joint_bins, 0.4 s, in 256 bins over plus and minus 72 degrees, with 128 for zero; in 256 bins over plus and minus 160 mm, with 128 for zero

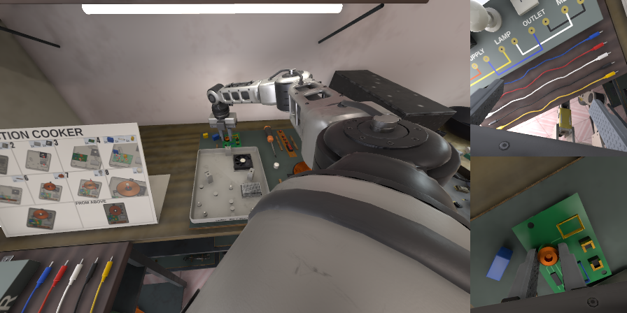R joints 77 58 -94 60 86 -79 -115, 474 -494 832, -10 -9 -99, -88 -46 13, 26. L joints -29 129 35 107 122 -80 35, 403 295 1081, 0 0 -100, 0 -100 0, 110. Torso joints 410. Base. Head -52 45. Camera 90 -64 1285, 44 -56 -71, -79 -62 0

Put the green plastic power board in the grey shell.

131 130 129 131 127 124 130 46 128 128 128 128 128 128 128 255 128 128 128 128 128 128
